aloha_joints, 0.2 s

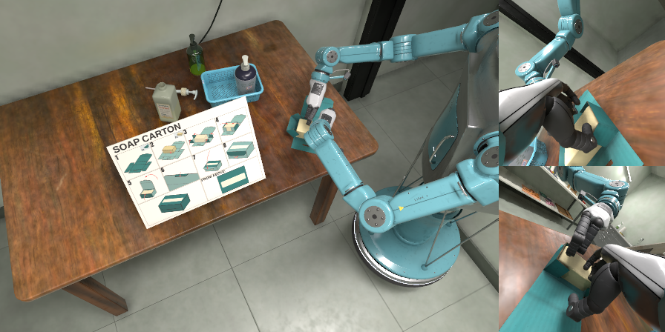R joints 54 21 -44 75 82 -67 -58, 543 -54 37, 3 20 -98, 9 97 21, 37, tips 15 11 113, 16 83 113, 6 44 74. L joints 49 19 -48 86 81 -61 -64, 497 -18 49, 15 -32 -94, 13 95 -30, 28, tips 16 -17 106, 16 -76 108, 6 -44 74. Torso joints 242. Base. Camera 483 803 1083, 17 -49 -86, -95 -32 -1
[0.860, 0.333, -0.835, 1.503, 1.410, -1.068, -1.109, 0.29, 0.016, -0.017, 0.106, 0.016, -0.076, 0.108, 0.006, -0.044, 0.074, 0.939, 0.368, -0.770, 1.307, 1.429, -1.177, -1.012, 0.39, 0.015, 0.011, 0.113, 0.016, 0.083, 0.113, 0.006, 0.044, 0.074, 0.242, 0.000, 0.000, 0.000]

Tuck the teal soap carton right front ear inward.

[0.850, 0.348, -0.837, 1.545, 1.399, -1.067, -1.080, 0.29, 0.015, -0.017, 0.106, 0.016, -0.076, 0.108, 0.006, -0.044, 0.074, 0.940, 0.359, -0.789, 1.287, 1.406, -1.177, -1.009, 0.40, 0.015, 0.011, 0.113, 0.015, 0.084, 0.116, 0.006, 0.044, 0.074, 0.241, 0.000, 0.000, 0.000]
